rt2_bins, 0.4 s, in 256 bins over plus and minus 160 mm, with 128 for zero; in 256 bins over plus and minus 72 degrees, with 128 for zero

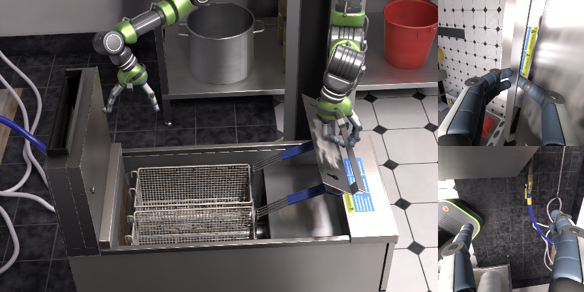R 581 -221 290, 15 1 -99, 73 -68 11, 126, tips 0 -75 146, 12 74 147, -12 74 147. L 433 488 455, -22 33 -92, 68 -62 -39, 3, tips 0 14 144, 12 -6 145, -12 -6 145. Camera 1653 1241 1692, -53 -53 -66, -69 73 -4

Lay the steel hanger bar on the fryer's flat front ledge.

0 128 128 128 128 128 128 0 128 128 128 128 128 128 128 128 128 88 168 91 140 149 129 255 128 128 128 128 128 128 128 128 128
